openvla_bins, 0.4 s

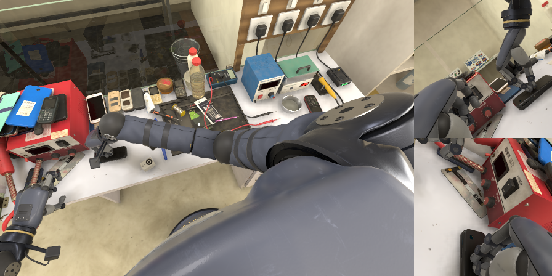R -349 51 687, 0 46 89, -98 -19 10, 0, tips 15 41 125, 24 50 125, 6 50 125, -10 41 61, -22 40 56. L -436 148 590, -1 -18 98, 1 98 18, 31, tips 16 -15 108, 16 -78 107, 6 -44 74, -10 -40 66, -22 -39 59. Base. Head -35 62. Camera 661, 0 -46 -89

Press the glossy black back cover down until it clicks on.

128 133 137 128 128 128 0 129 136 124 127 124 126 127 124 125 128 128 127 128 128 127 128 128 128 128 128 128 82 128 128 128 128 128 128 128 128 128 128 128 128 128 128 128 128 128 128 128 128
